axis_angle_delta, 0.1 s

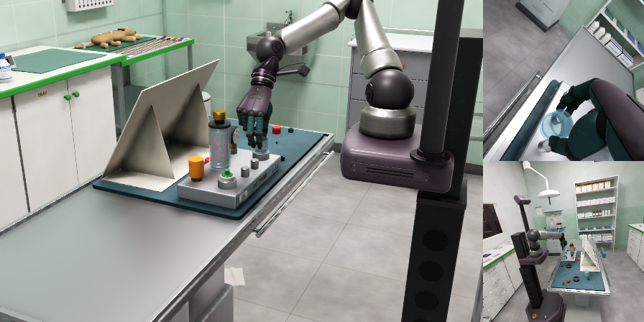R 356 149 142, -1 -1 -100, 2 100 -1, 35, tips 15 21 124, 24 71 125, 7 71 125, -10 43 56, -22 42 51. Base. Camera -77 1448 635, 32 -87 -37, -94 -35 0

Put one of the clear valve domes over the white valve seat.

position: 2.4 6.7 0.6; rotation: 0.79 -0.56 -0.23 0.6; gripper: 2.1; thumb: 0.2 1.5 -0.3; index: -0.1 -0.8 -0.2; middle: 0.0 -0.5 -0.2; ring: 0.0 0.0 0.0; little: 0.1 0.0 0.1
base: 0.0 0.0 0.0
